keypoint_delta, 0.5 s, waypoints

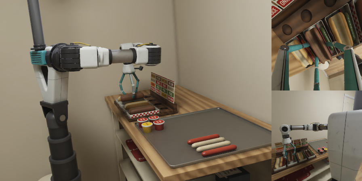R -69 428 1720, 1 100 2, -70 2 -71, 65, tips 0 -37 199, 36 21 200, -33 18 199. Base. Camera 504, -2 23 97, 100 10 0

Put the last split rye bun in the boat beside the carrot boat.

R500510500496500497504500503t500500500i496498499m501501500 B500501500
